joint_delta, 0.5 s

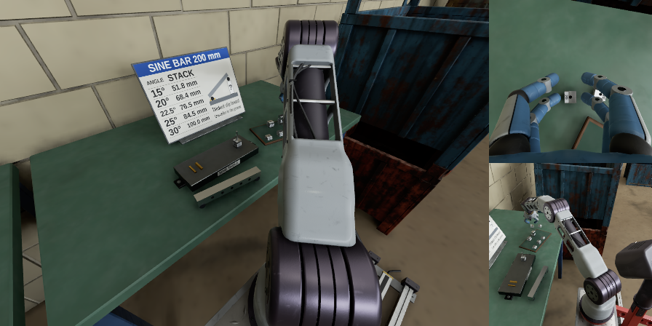R joints 48 56 58 -25 38 134, 821 -681 61, 14 -54 -83, -97 -25 0, 33, tips 18 -25 147, 18 25 147, -18 25 147, -18 -25 147. Torso joints 382. Camera 285 134 480, 55 -50 -67, -67 -74 0

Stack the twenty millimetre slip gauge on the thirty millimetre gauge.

R499511506486487519501t500500500i500501500m500500500r500500500
